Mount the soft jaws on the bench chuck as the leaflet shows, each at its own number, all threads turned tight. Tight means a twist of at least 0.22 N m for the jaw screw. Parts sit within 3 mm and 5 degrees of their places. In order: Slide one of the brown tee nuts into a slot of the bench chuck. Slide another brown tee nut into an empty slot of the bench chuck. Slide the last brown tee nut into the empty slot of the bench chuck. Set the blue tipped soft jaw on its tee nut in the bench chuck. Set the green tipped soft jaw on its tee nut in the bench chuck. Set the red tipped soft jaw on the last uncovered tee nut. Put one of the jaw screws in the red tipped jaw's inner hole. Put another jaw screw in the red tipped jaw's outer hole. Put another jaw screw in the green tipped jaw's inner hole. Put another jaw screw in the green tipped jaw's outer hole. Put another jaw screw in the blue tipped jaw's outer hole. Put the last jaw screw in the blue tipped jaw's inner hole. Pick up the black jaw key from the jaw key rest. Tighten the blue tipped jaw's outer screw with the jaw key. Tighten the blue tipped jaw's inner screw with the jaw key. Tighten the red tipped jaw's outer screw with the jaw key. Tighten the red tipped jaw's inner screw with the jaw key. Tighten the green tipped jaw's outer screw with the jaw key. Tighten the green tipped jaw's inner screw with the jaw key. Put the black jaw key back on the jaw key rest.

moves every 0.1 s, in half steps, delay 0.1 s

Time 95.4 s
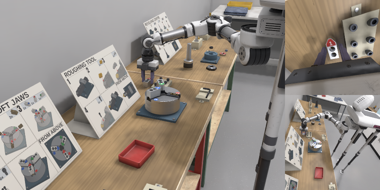C526 R509665639500600500590500457041e597587641

hold
R500500500
hold
R500498500
R500486500
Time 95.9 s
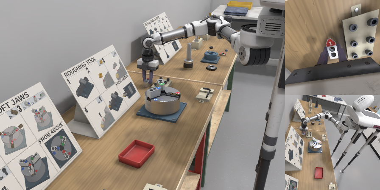C526 R509665639500600500590500457028e597587641

R500474500
R502470498
R500472498
R500482500
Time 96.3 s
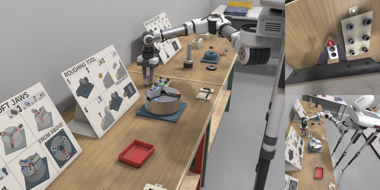C526 R509660639500600500590500457028e597584641

hold
hold
hold
R507476479500486500500
R515452456500470500500
